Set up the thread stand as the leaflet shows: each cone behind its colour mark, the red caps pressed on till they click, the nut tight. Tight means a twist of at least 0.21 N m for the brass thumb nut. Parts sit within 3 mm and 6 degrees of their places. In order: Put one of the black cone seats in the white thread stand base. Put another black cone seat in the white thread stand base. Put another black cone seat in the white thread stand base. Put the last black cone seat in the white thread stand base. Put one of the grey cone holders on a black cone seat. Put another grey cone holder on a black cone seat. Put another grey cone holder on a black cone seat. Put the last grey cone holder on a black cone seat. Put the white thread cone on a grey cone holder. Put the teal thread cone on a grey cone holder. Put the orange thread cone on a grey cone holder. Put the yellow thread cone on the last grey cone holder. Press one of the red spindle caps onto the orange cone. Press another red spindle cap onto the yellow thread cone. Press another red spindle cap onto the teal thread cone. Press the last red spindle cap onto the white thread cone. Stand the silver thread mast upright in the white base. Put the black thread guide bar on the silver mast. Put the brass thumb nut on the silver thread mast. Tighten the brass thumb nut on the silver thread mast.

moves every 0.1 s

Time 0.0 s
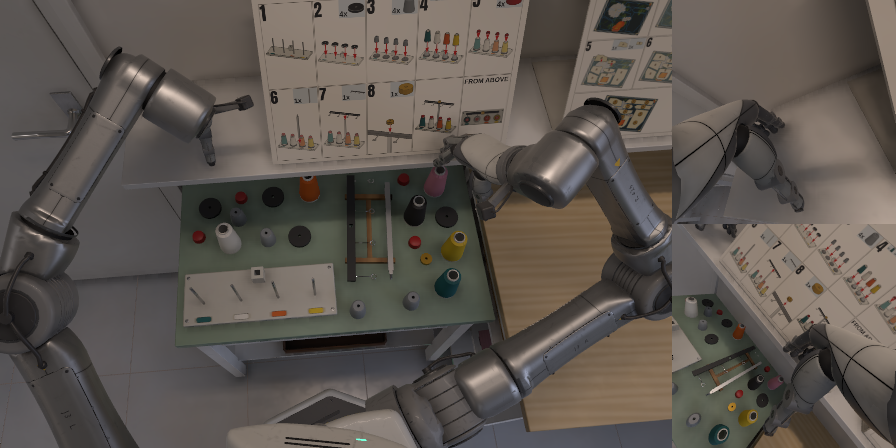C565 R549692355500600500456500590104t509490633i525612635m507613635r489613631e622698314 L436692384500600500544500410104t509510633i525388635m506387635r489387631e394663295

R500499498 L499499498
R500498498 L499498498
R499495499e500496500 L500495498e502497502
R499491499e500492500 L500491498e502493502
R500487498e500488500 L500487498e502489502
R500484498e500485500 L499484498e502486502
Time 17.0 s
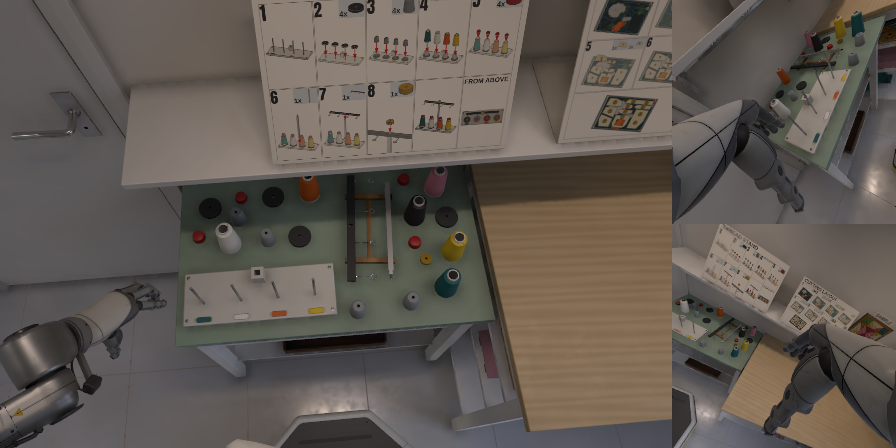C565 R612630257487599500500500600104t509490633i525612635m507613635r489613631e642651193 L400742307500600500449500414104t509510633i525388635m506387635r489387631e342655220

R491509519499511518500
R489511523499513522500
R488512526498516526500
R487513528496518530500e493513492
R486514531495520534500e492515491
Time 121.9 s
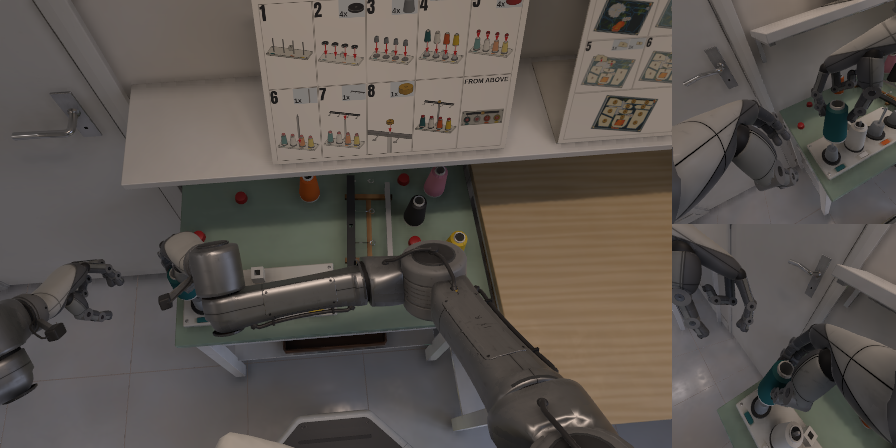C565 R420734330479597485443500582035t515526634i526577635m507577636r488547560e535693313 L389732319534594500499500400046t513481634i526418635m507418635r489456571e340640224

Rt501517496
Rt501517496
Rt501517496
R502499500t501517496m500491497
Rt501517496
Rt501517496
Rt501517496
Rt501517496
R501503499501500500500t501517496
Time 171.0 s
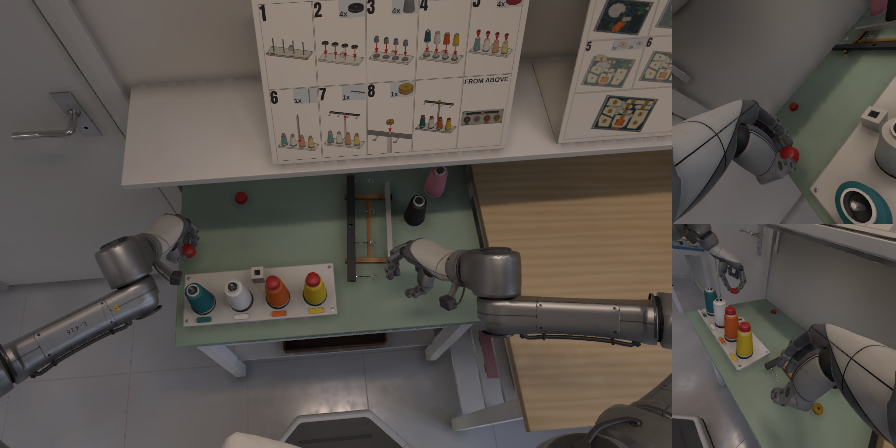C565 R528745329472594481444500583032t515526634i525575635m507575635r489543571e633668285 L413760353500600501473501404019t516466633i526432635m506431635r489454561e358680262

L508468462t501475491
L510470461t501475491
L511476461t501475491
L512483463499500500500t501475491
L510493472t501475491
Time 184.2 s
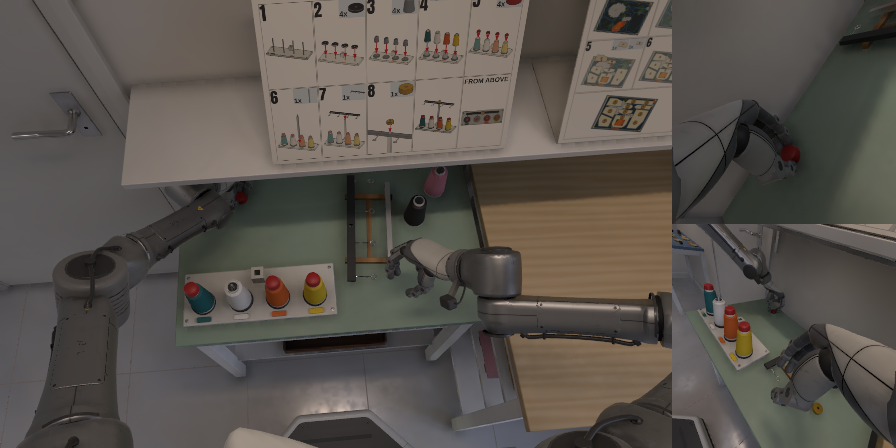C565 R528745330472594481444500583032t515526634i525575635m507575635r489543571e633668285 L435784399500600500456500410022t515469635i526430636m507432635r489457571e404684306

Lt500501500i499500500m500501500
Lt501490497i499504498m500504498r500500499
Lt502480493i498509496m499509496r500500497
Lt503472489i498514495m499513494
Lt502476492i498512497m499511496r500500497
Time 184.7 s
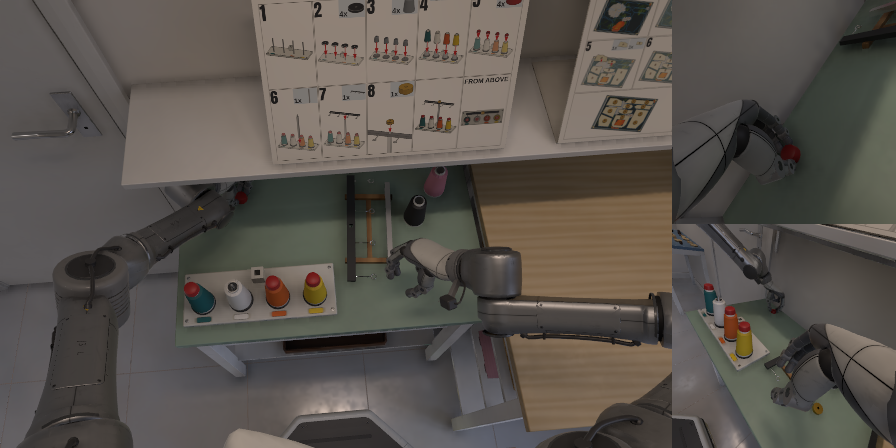C565 R528745330472594481444500583032t515526634i525575635m507575635r489543571e633668285 L435784399500600500456500410020t516467634i526431635m506432635r489457569e404684306

Lt501483494i498509497m500509496r500500497
L500498497t501483495i498510497r500500497
L500495495t501482494i498511497r500500497
L500490491t501481494r500499497
L500486479499501499500t501481494r500499497
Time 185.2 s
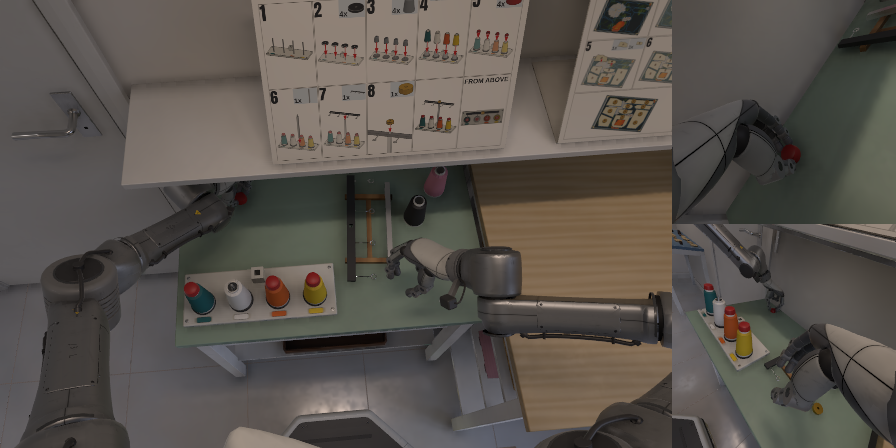C565 R528745330472594481444500583032t515526634i525575635m507575635r489543571e633668285 L435781397500600500456500410020t516467634i526430635m507432635r489456564e400684304

L499484468t501482494r500499497
L499481459499502498500t501479493i498512496m500511496r500499498
L500479454498502498500t502476492i498514496m500512495
L501477453t502475491i498514495r500498499
L503475454t502475491e467493472
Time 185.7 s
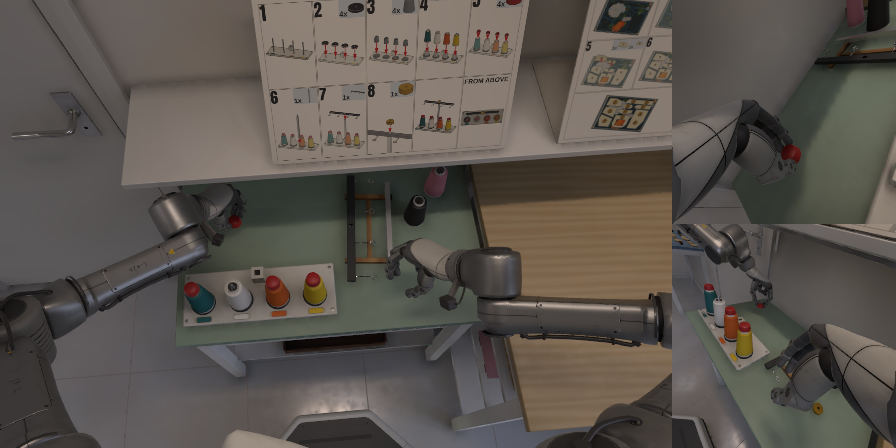C565 R528745329472594481444500583032t515526634i525575635m507575635r489543571e633668284 L435770375501600499455499411020t516467634i526431635m507432635r489454561e378684288

L504474455499500500500t502475491m499513494e471492474
L505474455500499500500t501475491e475492475
L506473456500499500500t501475491e478493475
L506473456t501475491e481493477
L507474456499500501500t501475491e482493478
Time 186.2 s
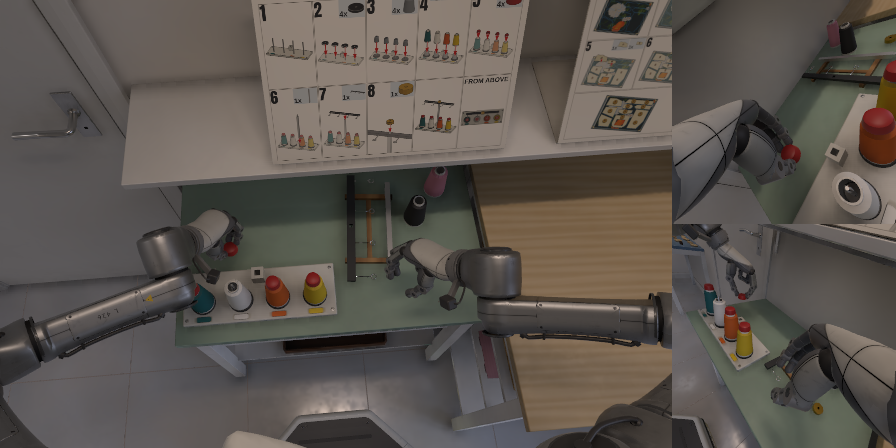C565 R528745329472594481444500583032t515526634i525575635m507575635r489543571e633667285 L437756354501600500456500410019t516467634i526431635m507433635r489453560e364680273

L507476456500499501500t501475491e485493480
L507479457t501475491
L507484461t501475491
L505494472t501475491
L503503482t501475491
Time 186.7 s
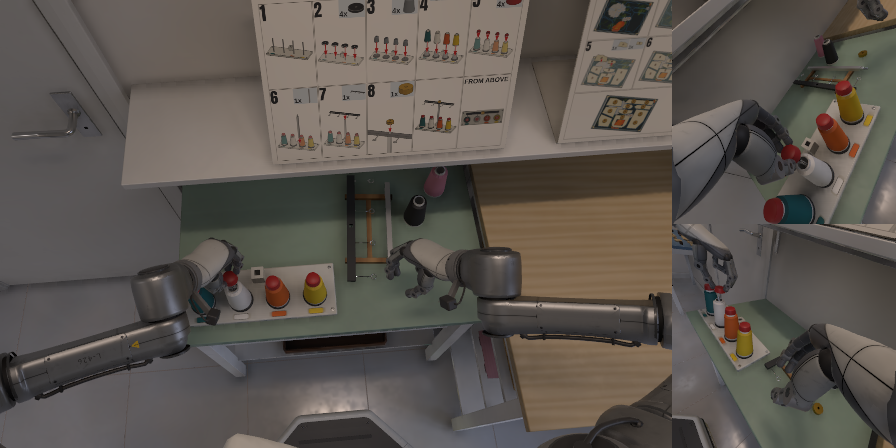C565 R528745329472594481444500583032t515526634i525575635m507575635r489543571e633668285 L440747334500600501457501410019t516467634i526431635m507433635r489453560e357679262

L501504491t501475491
Lt501475491
L501500499t501475491
Lt501475491
Lt501475491
Lt501475491
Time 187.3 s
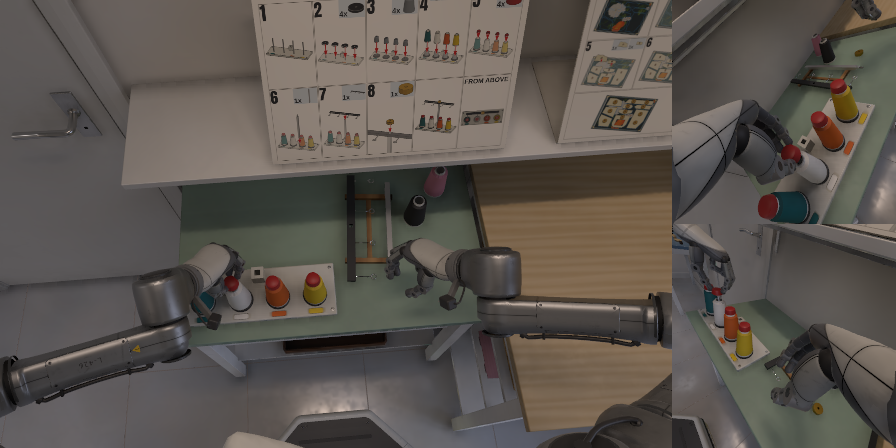C565 R528745330472594481444500583032t515526634i525575635m507575635r489543571e633668285 L440748332500600500457500410019t516467634i526431635m507433635r489453560e357680261

L499500499t501475491
L499504499t501475491
L500508499t501475491
L500509499t501475491
L500507499t501475491
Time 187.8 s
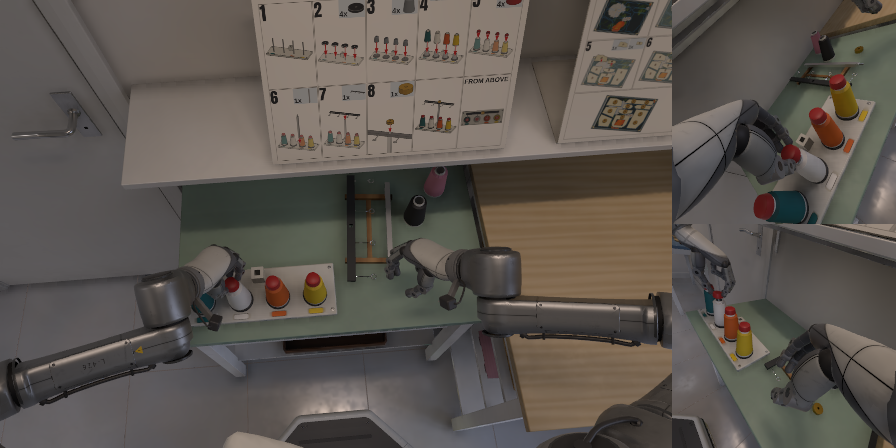C565 R528745330472594481444500583032t515526634i525575635m507575635r489543571e633668285 L440751332500600500457500410019t516467634i526431635m507433635r489453560e358681260

L500504499t500475491
Lt500479493i498512496m500511495
Lt499484495i498510497m500509496
Lt499484495
L501500498t499483495
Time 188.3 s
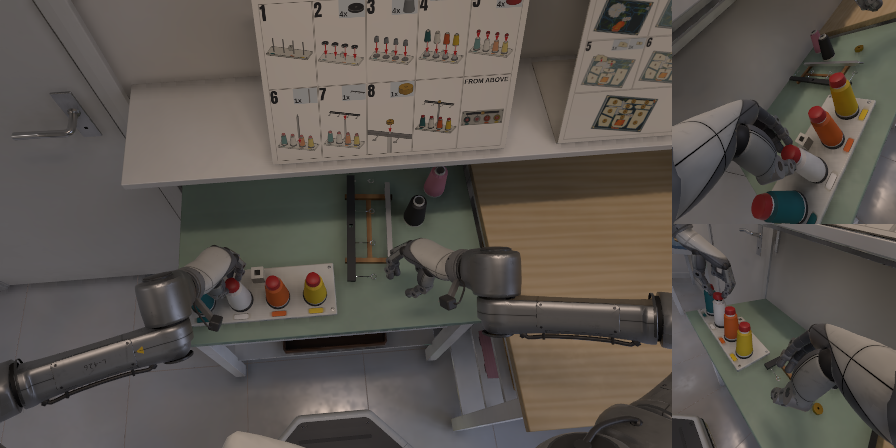C565 R528745330472594481444500583032t515526634i525575635m507575635r489543571e633668285 L440752332500600500457500410020t516468634i526431635m507433635r489453560e358682260

L501503498t499483495
L500506498t499482494
L500507498t500479493i498512496m499510495
L500507498t500476492i498513496m499512495
L500507498t500475491
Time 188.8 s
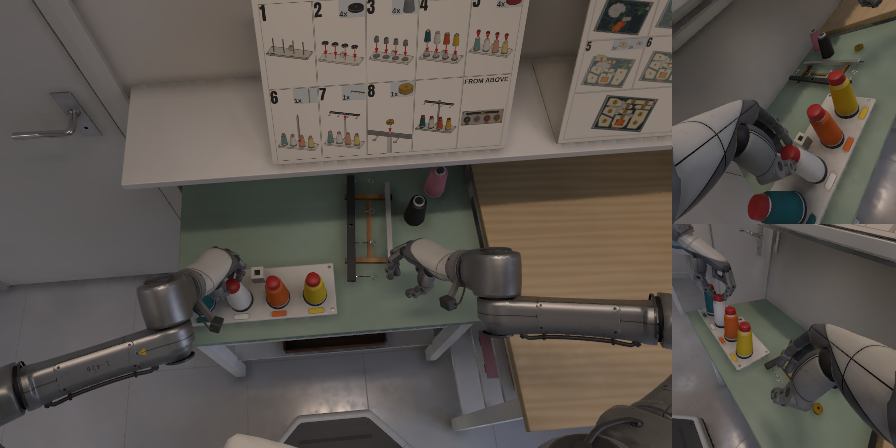C565 R528745329472594481444500583032t515526634i525575635m507575635r489543571e633668285 L440754332500600500457500410020t516468634i525431635m506433635r489453560e359683260

Lt500474491
L500503498t500474491
L500501498t500475491
L500498498t500475491m500512495
L500496498t500475491
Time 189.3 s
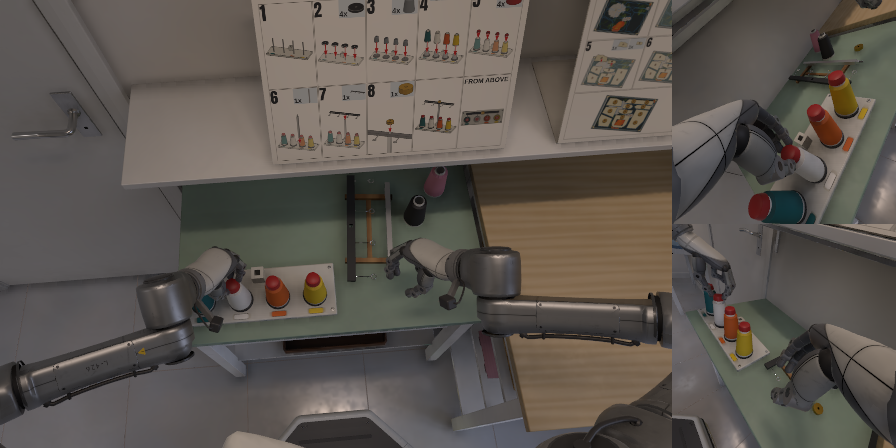C565 R528745330472594481444500583032t515526634i525575635m507575635r489543571e633668285 L440754332500600500457500410020t516467634i525431635m506432635r489453560e358683260

Lt499475491
Lt499476491i498514495
Lt499476491
L501497499t499476491m500513494
Lt499482494i499510497m500510496
L501498499t500494498i499503499m500503498
L501499499t500501500i500499500m500499500
hold
Li500499500m500499500
Lt500500499i500499500m500499500
Lt500502500i500497500m500496500
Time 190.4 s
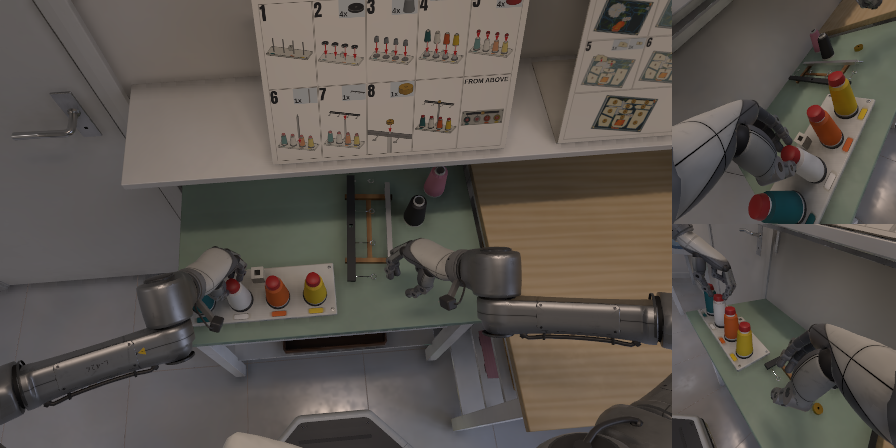C565 R528745330472594481444500583032t515526634i525575635m507575635r489543571e633668285 L440754332500600500457500410024t515470634i526429635m506431635r489453560e359683260

Lt499504500i500496500m500495500
Li500498500
R500500500501499500500t500501500i500499500m500498500 L499498499t500502500i500499500m500497500r500502504
R500504504503495500500m500499500 L499492499500500499500r500503507
R501509509505491500500t500507499i500497500m500496499 L498485498499500498500r500503507
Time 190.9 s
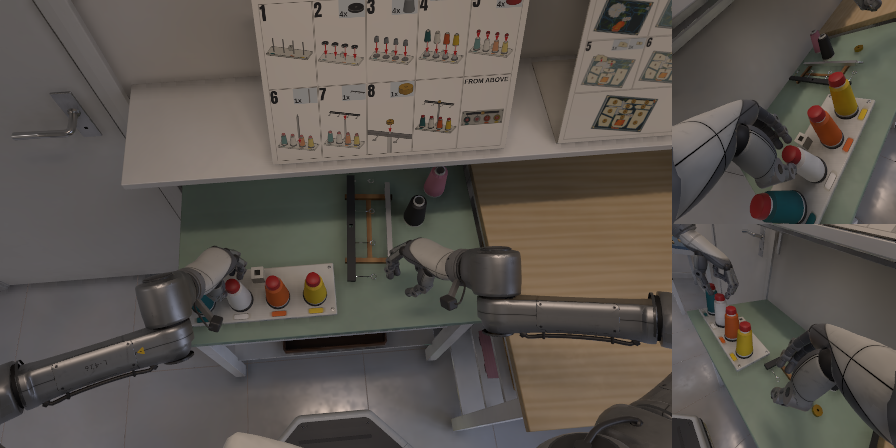C565 R528746330473595482441498581031t515527634i525574635m507574635r489543571e632667285 L440752332500600500457500410032t515473634i526426635m506425635r489456564e358682260

R501514514507488500500t500501500i500500501m500498500 L490482492497500493500r500501506
R501519516509486500500t500501500i500500501m500499500 L481483486495500488500t500501501r500500504
R501520518510484500500t501510498i499495499m500495499r500500498 L475486481493500485500
R500520518509484499500t500500501i500498499m500499500r500500501 L474490479493500485500e479459481
R500520520508484499500t500498501m500501501r500500501 L480497484494500486500r500500501
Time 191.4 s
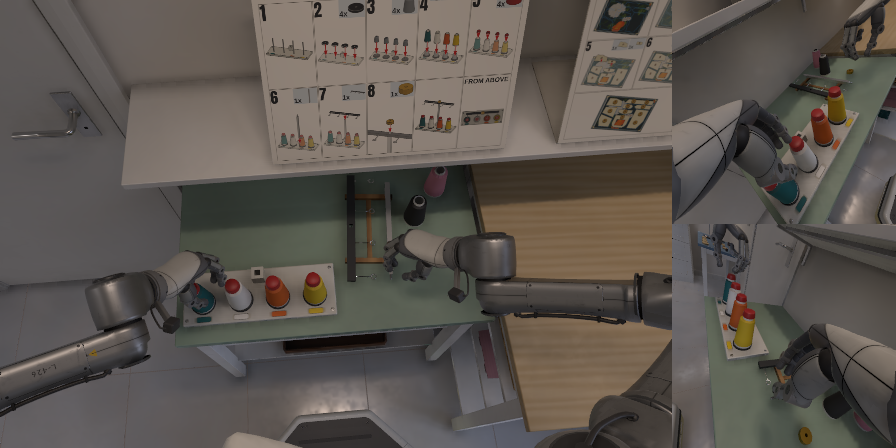C565 R529756340477597490421488561018t516535633i525570635m507569635r489543570e627667294 L431744324520597490457500410033t514474634i526425635m506425635r489457571e348665251

R500519523507483499500m500503501 L488502491494500488500
R500518526506483499500 L495502497
R499518528506484498500 L498500499499500498500
R498518528506483497500
R497517526506483498500
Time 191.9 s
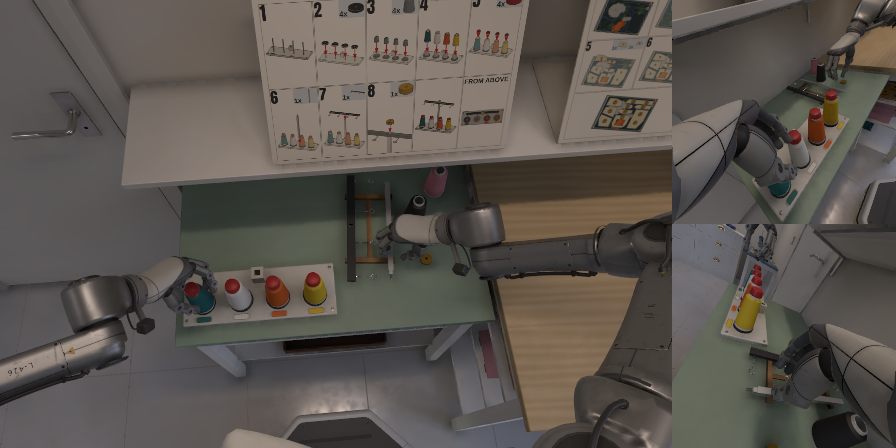C565 R528767355482598495406484531026t515530635i525572635m507572636r489543572e611662312 L428745322531594485457500410033t514474634i526425635m506425635r489457571e346660250

R497516521506483499500
R499515514505484499500
R500511507505486500500
R500507503504490501500
R501504499502495500500
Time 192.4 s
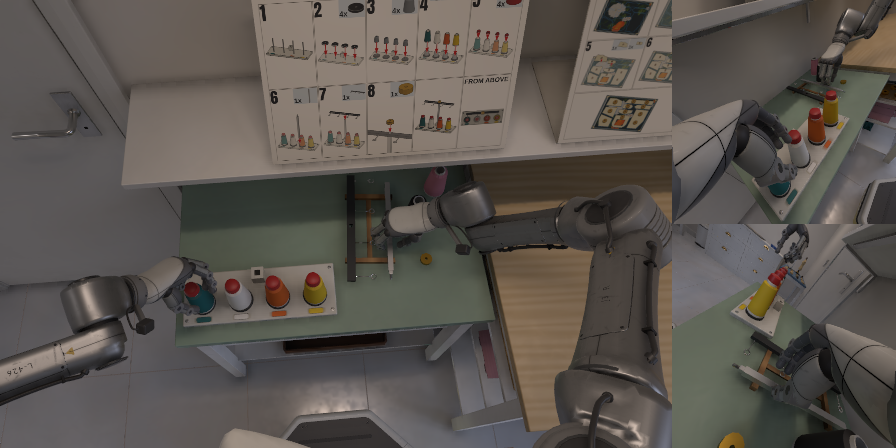C565 R527774362483598500402483502026t515530635i525572635m507572636r489543572e597664320 L428745322531594485457500410033t514474634i526425635m506425635r489457571e346660250

hold
hold
hold
R501506500500500501500
R502513500t501503500m500498500
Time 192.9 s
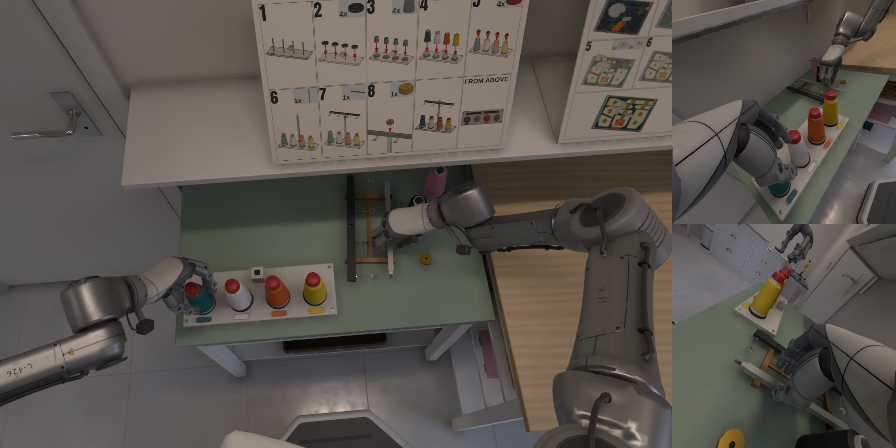C565 R528776362483598500402483501026t515530635i525572635m507572636r489543572e596666320 L428745322531594485457500410033t514474634i526425635m506425635r489457571e346660250

R501515499t501507500i500496501m500494500
R500513498
Rt501506500i500495500m500494500
R500501499t501505500i500494500m500494500
Rt501505500i500494500m500494500
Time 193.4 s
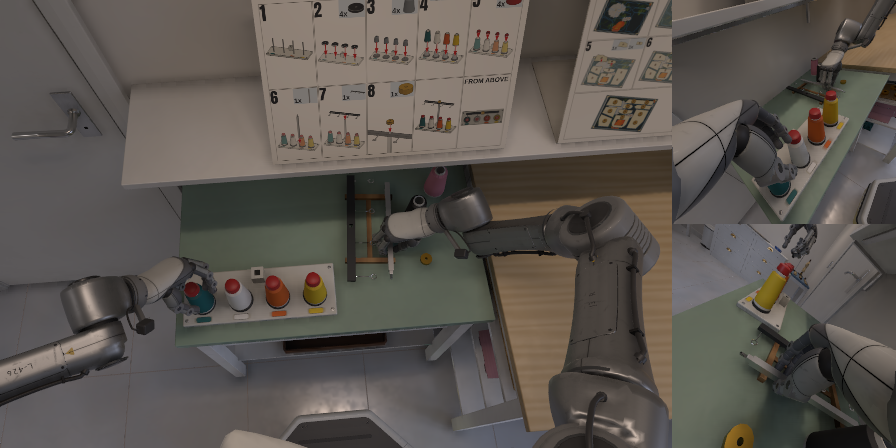C565 R528781362482598500402482501011t516538635i526566636m507565636r489543572e594670319 L428745322531594485457500410033t514474634i526425635m506425635r489457571e346660250

Rt500501500i500494500m500499500
Ri500493500m500500499
R501500499t501508497i499496498m500495497r500500499
Rt502515495i498494497m500491496r500500497
Rt502521493i498492496m499489496
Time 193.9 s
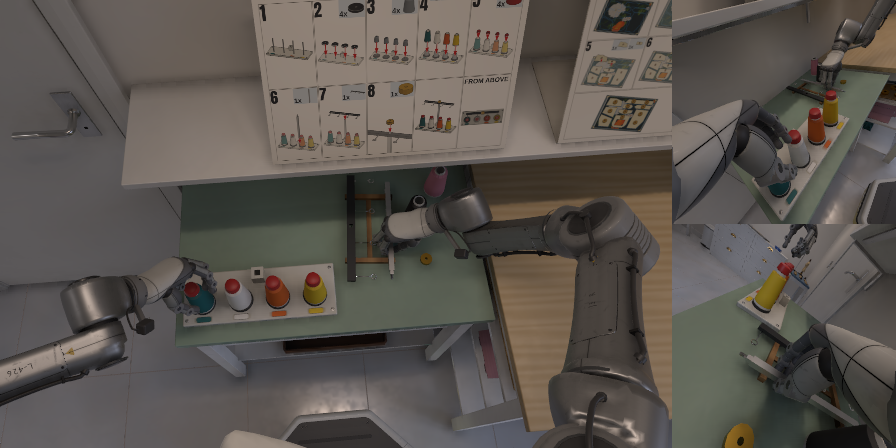C565 R528782362482598500402482501008t517539634i526563636m507563635r489543570e594671319 L428745322531594485457500410033t514474634i526425635m506425635r489457571e346660250

Rt502519493m499490496r500500497
Rt502519493r500500497
R501498499t502518494r500500497
R500489499499501500500t502518494r500500497
R499479499497502500500t502518494r500501497
R493471497493507500500t502519493r500501497
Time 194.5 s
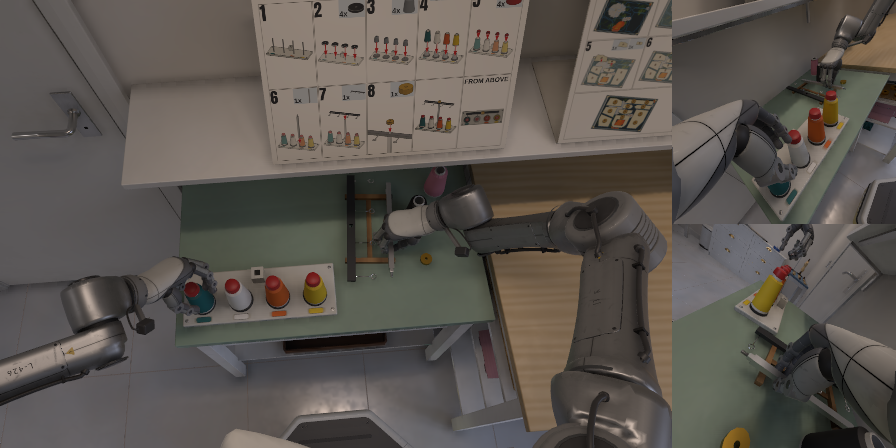C565 R527777362483598499402483503007t517539634i526562636m507562636r489544564e596667320 L428745322531594485457500410033t514474634i526425635m506425635r489457571e346660250

R487468494490511501500t502519493r500501497
R481470492488513502500t502518494
R478474491488513503500t502518494r500501498
R477478490488513504500t502518494
R476480490489513505500t502519493r500502499
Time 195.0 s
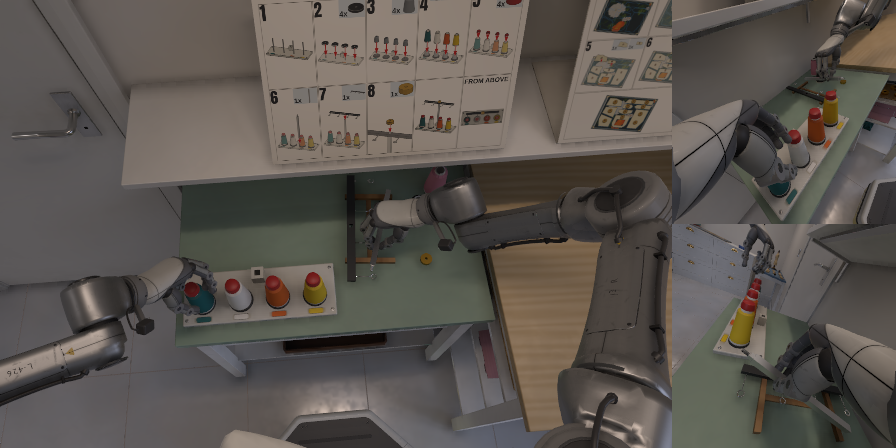C565 R517763358477596482406482529007t517539635i526562636m507562636r489545561e598657322 L428745322531594485457500410033t514474634i526425635m506425635r489457571e346660250

R474481490489513505500t502519493
R473482489489513506500t502519493
R473481490489513506500t502518494
R473481491489513506500t502518494
R472481492489513507500t502518494
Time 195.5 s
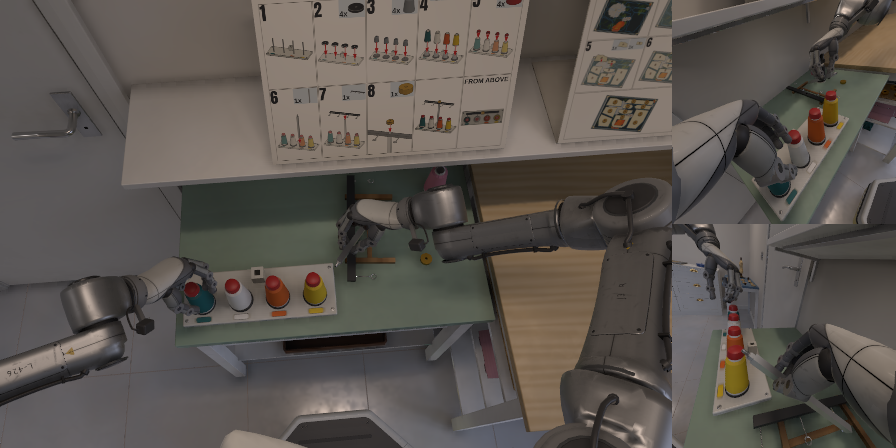C565 R501753353461587470418483555007t517539635i526562636m507562636r489547560e601660320 L428745322531594485457500410033t514474634i526425635m506425635r489457571e346660250

R471481493489512508500t502519493m499491496
R472481493489512508500t502519493
R472481493489512508500t502519493
R473483494489512509500t502518494
R473484495490512510500t502518494i498491497
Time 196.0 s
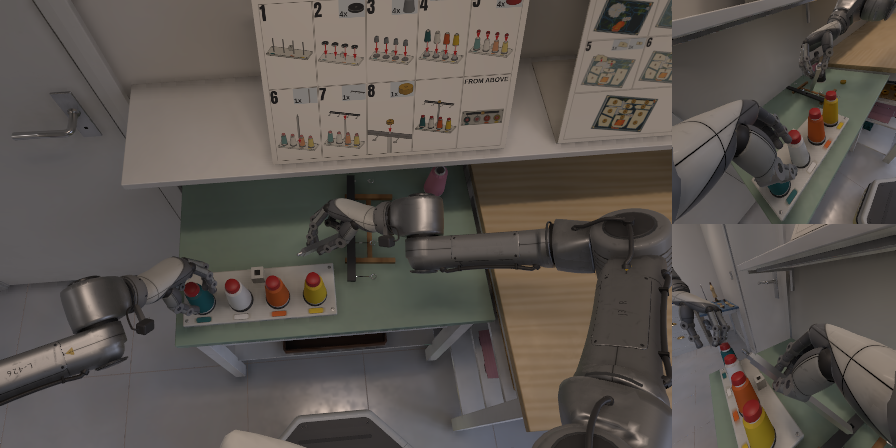C565 R485742349442572463436486575007t517539634i526562636m506562636r489547560e602673314 L428745322531594485457500410033t514474634i526425635m506425635r489457571e346660250

R474485496490512510500t501518493
R475486496491512510500t501519493
R476487496492512511500t501519493
R477488495492512511500t501518493
R478489495492513512500t501518493
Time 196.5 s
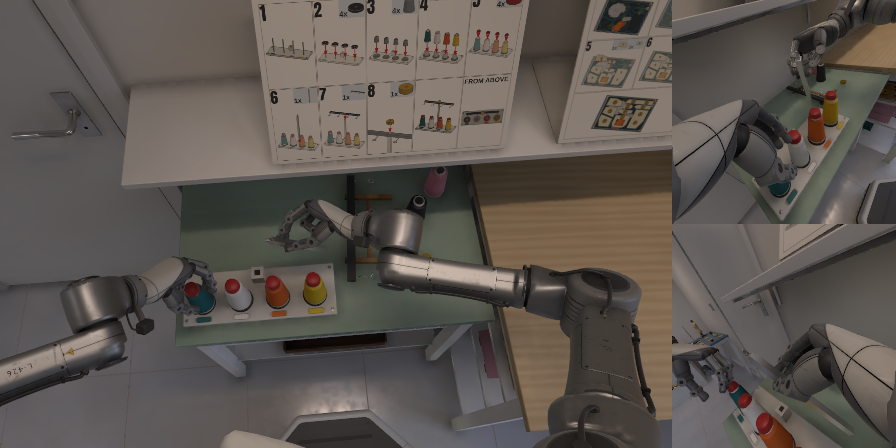C565 R471735348424555466454490588007t517539634i525562636m506562636r489547560e597697300 L428745322531594485457500410033t514474634i526425635m506425635r489457571e346660250

R478490495493513512500t501518493
R479492495494513512500t501518494
R479493495494513512500t501518494
R481494494494513513500t501518494
R483495494495513513500t501519494
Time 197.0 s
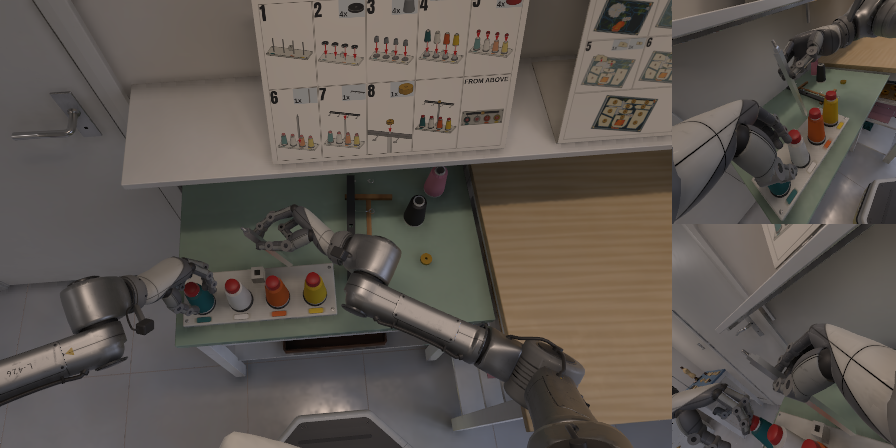C565 R459729347408532480477496597007t517539634i525562636m506562636r489547560e579721276 L428745322531594485457500410033t514474634i526425635m506425635r489457571e346660250

R486497494496513513500t501519494
R489498494497513513500t501519494
R492500494498514513500t501518493
R494502495498513513500t501518493
R496502496499510510500t501519493
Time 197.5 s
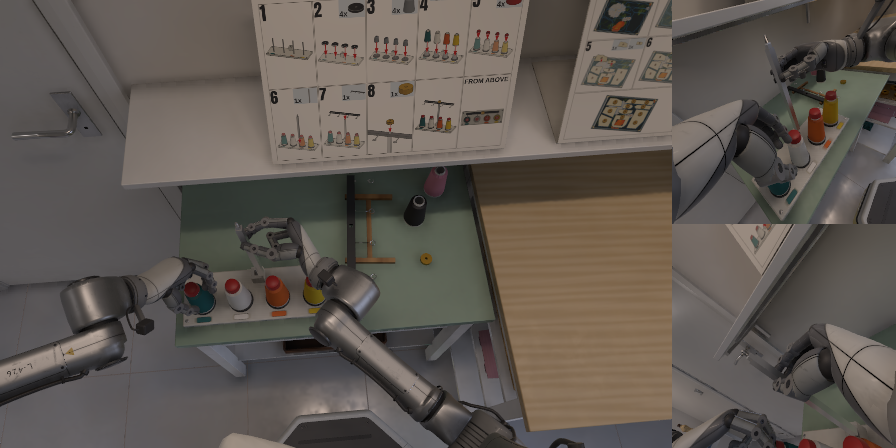C565 R453728346400506504504501600007t517539635i525562636m506562636r489547560e555731249 L428745322531594485457500410033t514474634i526425635m506425635r489457571e346660250

R498502497500507506500t500518494m500492497
Rt500518494
Rt500519494
Rt500519493
Rt500519493
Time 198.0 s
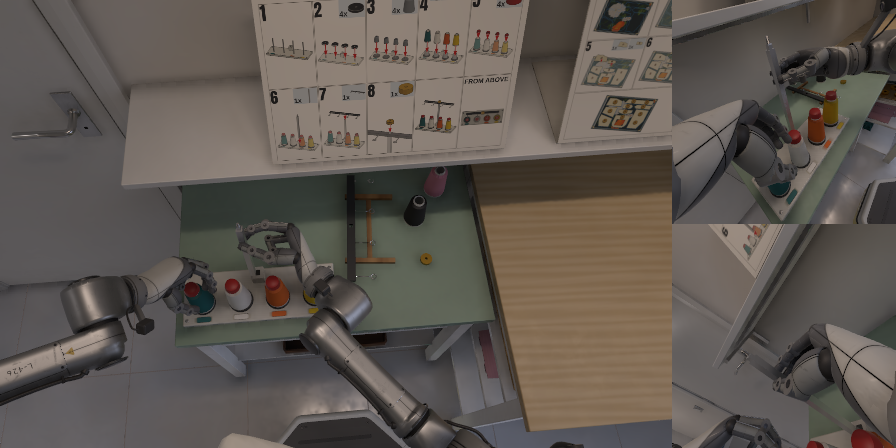C565 R452729346400501510510501599007t517539635i525562636m507562636r489547560e549732243 L428745322531594485457500410033t514474634i526425635m506425635r489457571e346660250

Rt500519493
Rt500518493
Rt500518493
Rt500518493
R501499499501499499500t500518493
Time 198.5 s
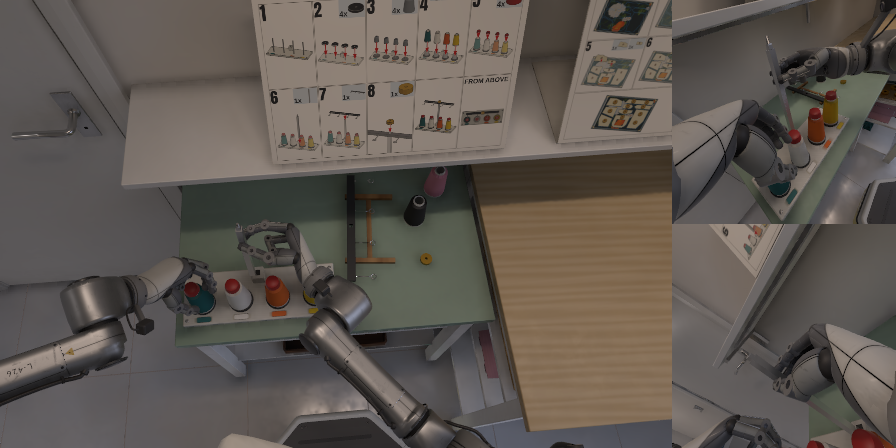C565 R452728346400501510510501600007t517539634i525562636m507562636r489547560e549732243 L428745322531594485457500410033t514474634i526425635m506425635r489457571e346660250

R502499499502497498500t500518493
R502499500503496498500t500518493
R502500500502497499500t500518493
R501499499501498499500t500518493
R501499499501499499500t500518494
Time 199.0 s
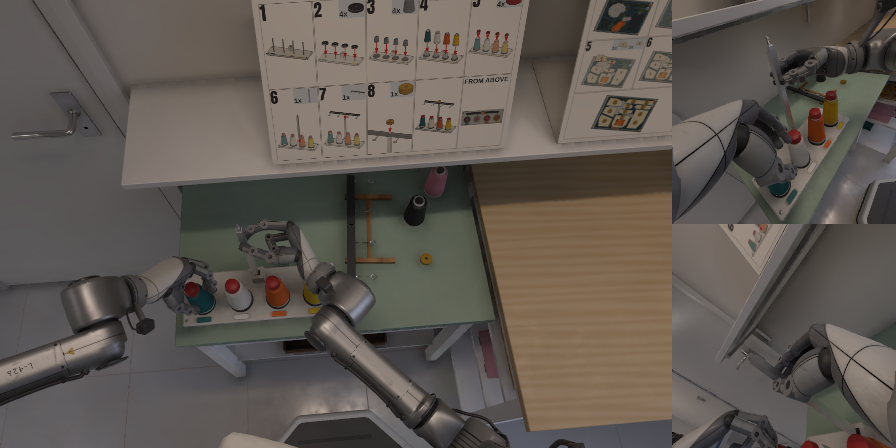C565 R452729346400504505505497600007t517539634i525562636m507562636r489547560e554732248 L428745322531594485457500410033t514474634i526425635m506425635r489457571e346660250

Rt500518494
Rt500518494
Rt500518493
Rt500518493
Rt500518493
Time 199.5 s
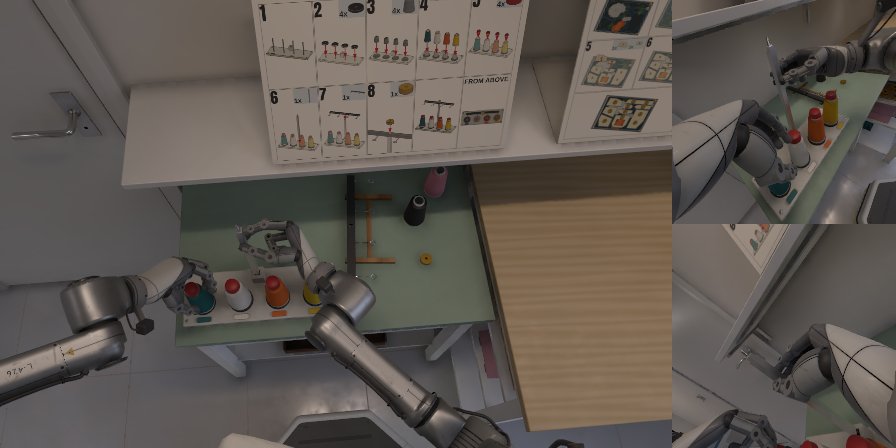C565 R452729346400504505505497600007t517539634i525562636m507562636r489547560e554731249 L428745322531594485457500410033t514474634i526425635m506425635r489457571e346660250

Rt500518494
Rt499518494
Rt499518494
Rt499518494
Rt499518493
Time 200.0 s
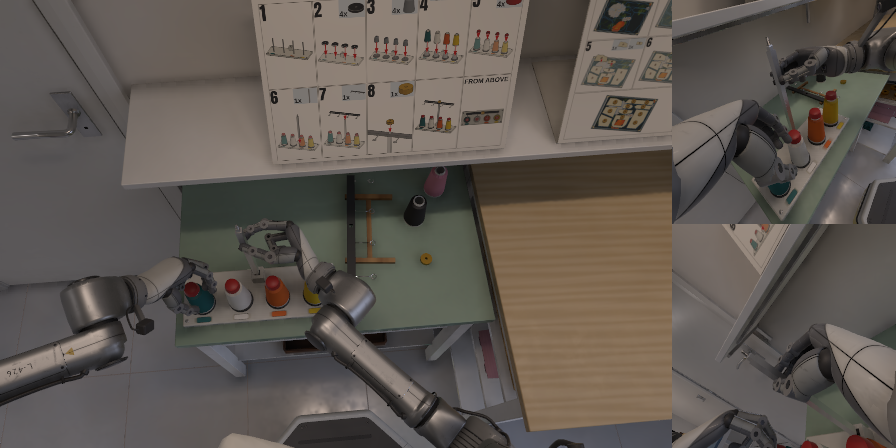C565 R452729346400504505505497600007t517539634i525562636m507562636r489547560e554731249 L428745322531594485457500410033t514474634i526425635m506425635r489457571e346660250

R502499499t499518493
Rt499518493
Rt499518494
Rt499518494
Rt499518494
